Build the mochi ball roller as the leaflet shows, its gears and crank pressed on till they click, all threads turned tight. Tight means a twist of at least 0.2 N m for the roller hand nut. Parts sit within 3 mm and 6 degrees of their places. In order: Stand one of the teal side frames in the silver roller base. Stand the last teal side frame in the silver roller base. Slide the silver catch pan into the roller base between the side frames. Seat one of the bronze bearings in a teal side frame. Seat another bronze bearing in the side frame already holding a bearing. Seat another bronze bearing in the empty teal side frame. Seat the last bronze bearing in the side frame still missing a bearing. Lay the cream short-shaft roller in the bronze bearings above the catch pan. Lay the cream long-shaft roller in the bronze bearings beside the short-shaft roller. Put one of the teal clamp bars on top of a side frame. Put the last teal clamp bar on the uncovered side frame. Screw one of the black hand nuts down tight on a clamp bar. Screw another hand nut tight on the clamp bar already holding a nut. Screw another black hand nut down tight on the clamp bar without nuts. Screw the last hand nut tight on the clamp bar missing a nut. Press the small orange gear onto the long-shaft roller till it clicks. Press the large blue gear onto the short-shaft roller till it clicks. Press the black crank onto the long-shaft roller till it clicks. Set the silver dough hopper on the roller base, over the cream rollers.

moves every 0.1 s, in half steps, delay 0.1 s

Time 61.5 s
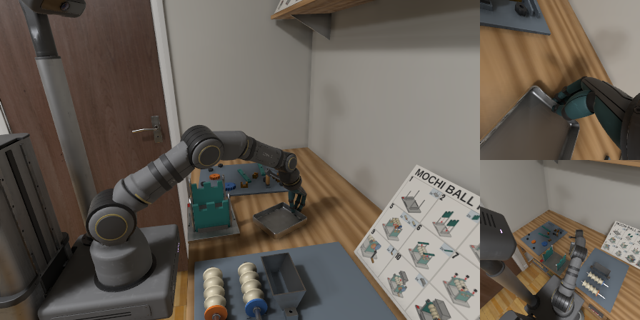C521 R542635468479597487580525555000t513538603i521549607m507550608e475554412

R506500499498464501500
R504500500498466501500
R503500498498470501500t505519490m498490496
R503500498500474500500
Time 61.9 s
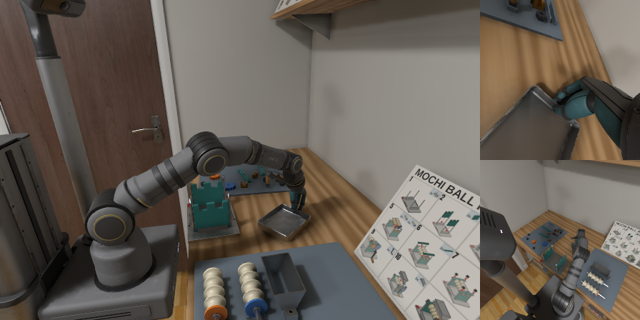C521 R543635468482597481566526571000t513538603i521549607m506550608e478557410

R503500498500480500500
R502500499501484502500
hold
R501498497498496501500
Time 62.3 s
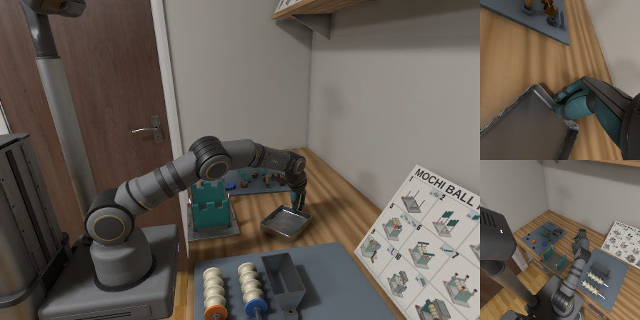C521 R544636468484597480558525578000t514538603i521549607m505549607e479559409

hold
hold
hold
R497496499
R497492499500502500500
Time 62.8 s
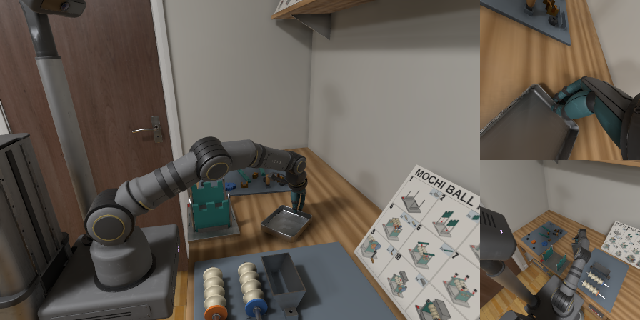C521 R544636468484597479557526578000t514538603i521549607m505549607e479559409

R496490500498506501500e498496497
R494486501498508501500
R490484503498510501500
R489480504498512501500
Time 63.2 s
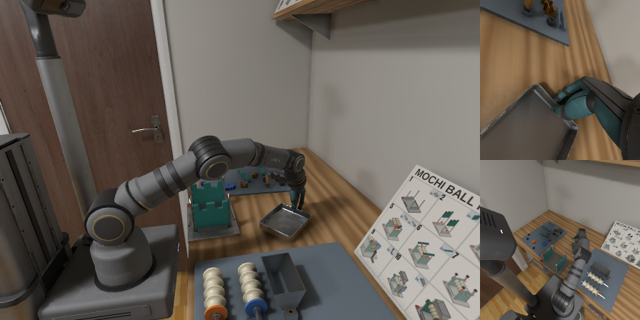C521 R543634468483596479561527575000t514538603i521549607m505550608e479558409

R485480506498516501500
R483480507497518502500
R482480508497520502500
R480482509494522501500
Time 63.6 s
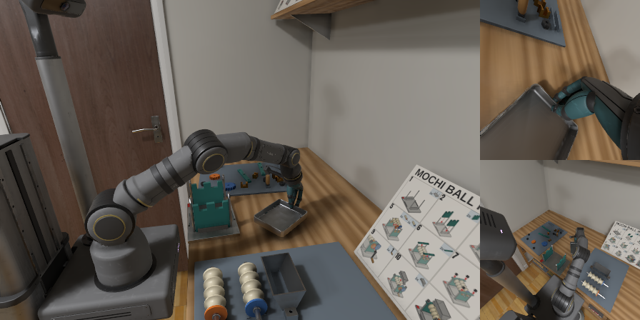C521 R540631470481596480568528568000t514538603i521549607m505550608e476554411

R478484510494524501500
R476484511494526501500
R475486510497526502500
R474488511497528502500
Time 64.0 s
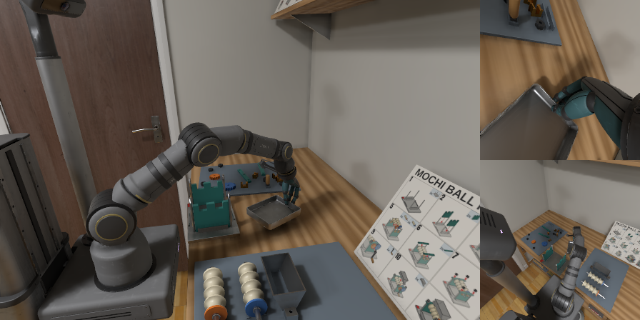C521 R535628472477595480578530555000t514538603i521549607m505550608e472550414

R474490511494528501500t505520490m499489496
R475492512494528501500
R476492511494526501500
R479494508497524502500
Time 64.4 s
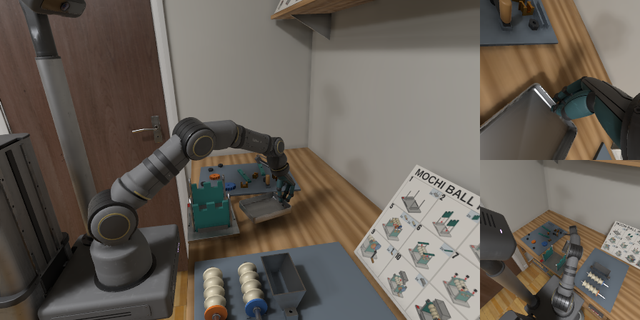C521 R531627474473594482586532539000t514537604i521549607m505548608e469548418

R479494508497522502500
R479496508497522502500t505522488m500492496
R482498508497520502500
R483498507497518502500
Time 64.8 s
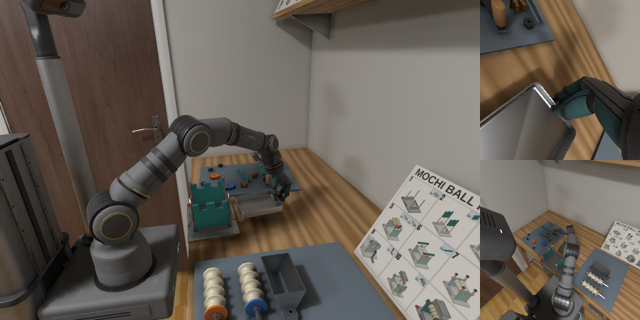C521 R527626476470594484590534526000t515537604i521549607m505548607e466547421

R487498505497516502500t504521489
R489496504497514502500
R490498503498512501500
R492498502498508501500
